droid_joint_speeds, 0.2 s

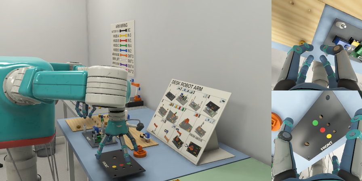R joints 69 83 -76 138 -97 75 71, 319 -302 57, 1 0 -100, -100 1 -1, 126, tips 0 -73 123, 95 0 110, 0 72 124, -96 0 109. L joints 75 46 -68 130 -95 95 73, 318 137 82, -1 4 -100, 91 -42 -3, 26, tips 0 20 123, 20 0 123, 0 -20 123, -20 0 123. Torso joints 377. Base. Camera 5 -1112 450, 42 89 -19, 90 -43 -1

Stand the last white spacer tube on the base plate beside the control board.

[0.00, 0.00, 0.00, 0.00, 0.00, 0.00, 0.00, 0.00, 0.000, 0.000, 0.000, 0.000, 0.000, 0.000, 0.000, 0.000, 0.000, 0.000, 0.000, 0.000, -0.23, 0.79, 0.15, 0.02, 0.08, -0.17, -1.43, 0.79, 0.000, 0.000, 0.000, 0.000, 0.000, 0.000, 0.000, 0.000, 0.000, 0.000, 0.000, 0.000, 0.000, 0.000, 0.000, 0.00]
